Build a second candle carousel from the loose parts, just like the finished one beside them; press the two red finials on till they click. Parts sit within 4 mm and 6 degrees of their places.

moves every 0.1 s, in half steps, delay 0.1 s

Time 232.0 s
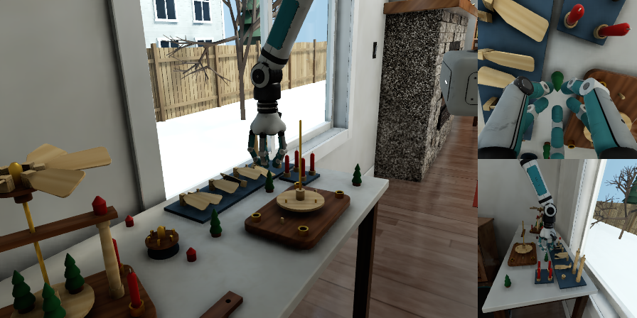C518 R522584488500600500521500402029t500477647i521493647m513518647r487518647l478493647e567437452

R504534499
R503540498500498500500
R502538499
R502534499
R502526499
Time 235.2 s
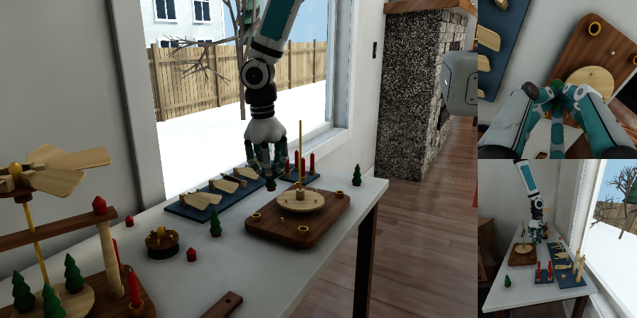C518 R520579451509600504551499414009t500487646i512496646m507510646r493509646l488496646e561428431

R537488445501482494500
R528504470499490496500
R515516487
R508514497
R504504499
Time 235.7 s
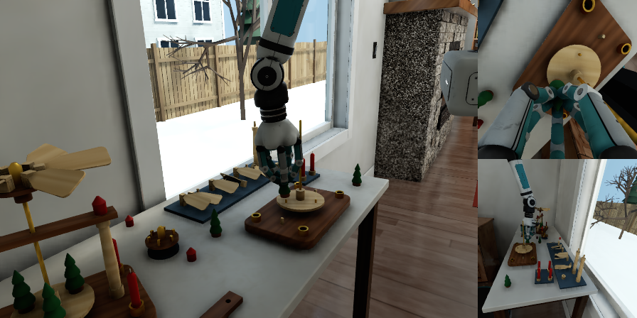C518 R527579441513599506561497421009t500487646i512496646m507510646r493509646l488496646e561424424

hold
hold
R503500500
R503502498
R503512498
R503520500
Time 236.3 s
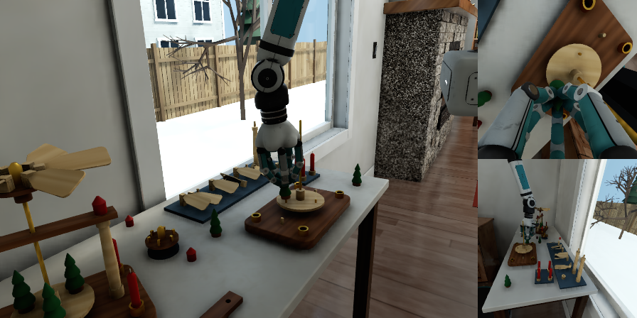C518 R527579440513599505561496421009t500487646i512496646m507510646r493509646l488496646e561425424

R501514502
R503504500
hold
hold
Rt500507496i489502494m493491494r507492495l511503494
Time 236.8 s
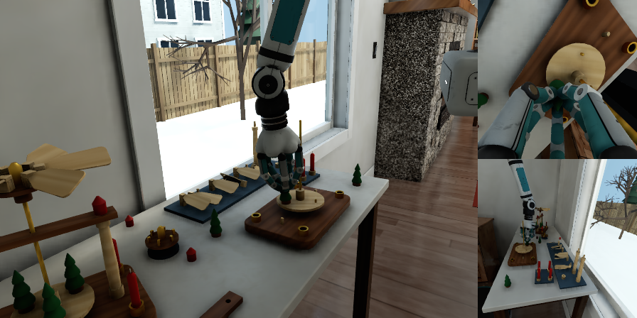C518 R527582440513599505561496421009t500487646i512496646m507510646r493509646l488496646e559427424

Rt500502499i496501498m498497498r502497498l504501498
Rt500499500i501500500m500501500r500501500l499500500
hold
Rt500499500m500501500r500501500
Ri501500499m500500499r500501499l499500499
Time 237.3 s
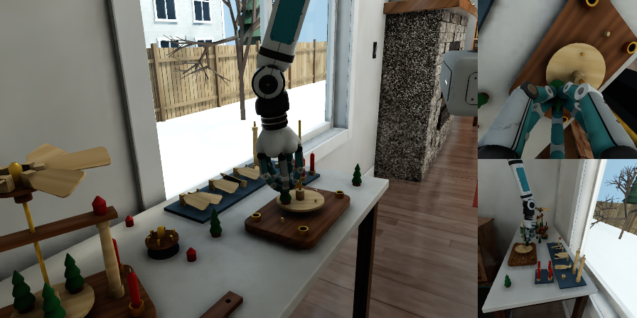C518 R527582440513599505561496421012t500485646i514495646m508511647r492511646l487496647e559427424

Rt500497499i503499499m502502499r498502499l497499499
Rt500493500i507498500m505507500r495507500l492497500
Rt500493500i507498500m506508500
Ri505498501m504506501
R501494502t500498501
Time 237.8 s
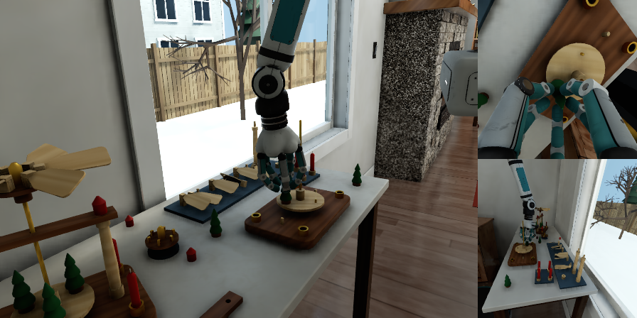C518 R527582440513599505561496421027t500478646i520494646m513517646r488517646l480494646e559427424

R499470498
R495448496r499501500
R487458495501504502500
R473482492501514502500
R438504485502532503500
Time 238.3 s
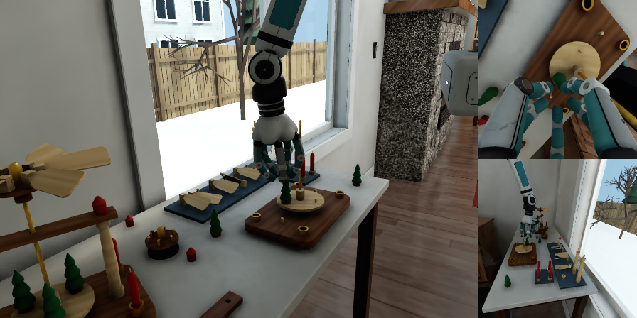C518 R524574439512599506559498419030t500477647i521493646m514519647r487519646l479493646e563422422

R408520477502550506500
R390524470501564512500
R385524469500568517500
R386524468500568517500
R395526469498562514500
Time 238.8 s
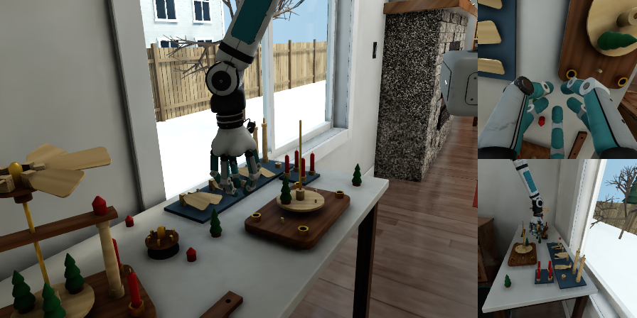C518 R497580432505600502510502400031t500477647i521493646m514519647r486519646l479493646e553433419

R435516480497536510500
R481504494499512506500
hold
R503496500
R501502502
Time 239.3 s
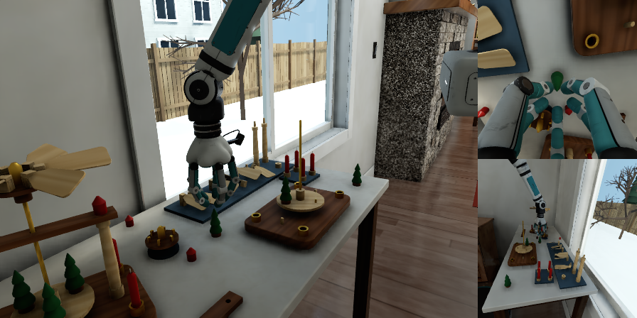C518 R485583428500600501486500401031t500477647i521493646m514519647r486519646l478493646e548441416

R501516502
R503532500
R503538500
R504538502498500501500
R504532502
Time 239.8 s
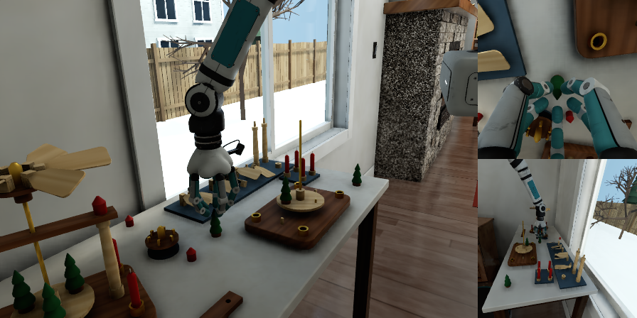C518 R485591428500600500487500401031t500477647i521493646m514519647r486519646l478493646e545445417

R503526500
R503514500
R503504500500500500500
hold
hold
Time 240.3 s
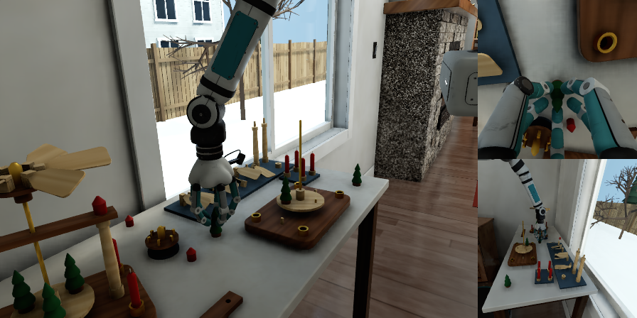C518 R485596428500600500487500401031t500477647i521493646m514519647r486519646l478493646e544450418

Rt500502500i499501500m499498500r501499500l501500500
Rt500505500i496502500m497495500r503497500l504501500
Rt500505500
Rt500505500i496501500m496495500r503496500l504501500
Rt500505500i495501500m496495500r502496500l505502500
Rt500505500m496495500r502496500
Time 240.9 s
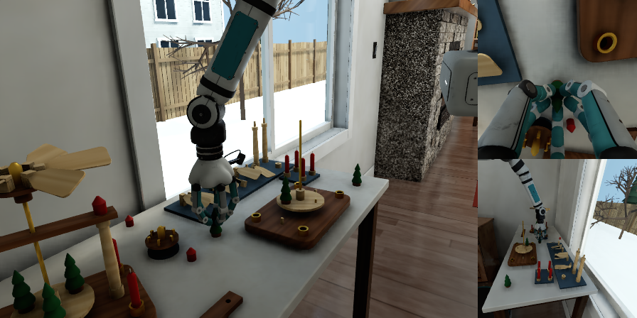C518 R485596428500600500487500401020t500483647i517494647m510514647r489515647l482494647e544450418

Rt500506500i495502500m496495499r503496500l505502500
Rt500501500i495502500m499499499r503496500l501500500
Rt500500499i495502500r502498500
Rt500505498i497501498m496495497r502497498l505501498
Rt500509496i492502495m493490495r505492495l511504495
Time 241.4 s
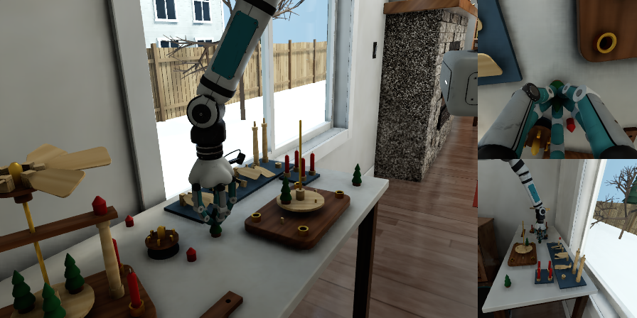C518 R485596428500600500487500401014t500485647i513496648m509512647r491512648l484495647e544450418

Rt500513494i487504491m490486491r509488491l516505491
R501496502t500513493i485505490m490485490r510486490l517506490
R505484504i486504491r510487490
R513470511i487504492m489486490l515505491
R531462527t500511494l514506491
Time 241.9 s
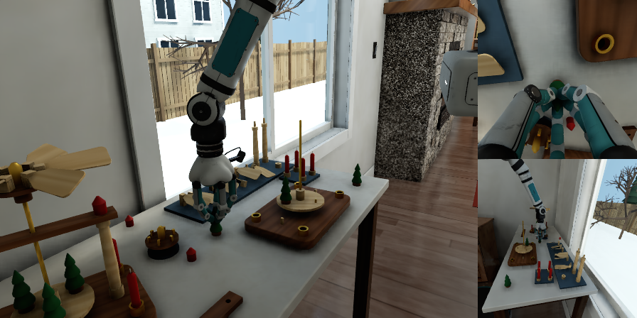C518 R485594428500600500487500401009t500489647i511496646m508510647r492511646l488496646e544449418

R550458546497500500500
R570456563496502501500
R583456576496502501500
R593458579494504499500
R594464578493506500500
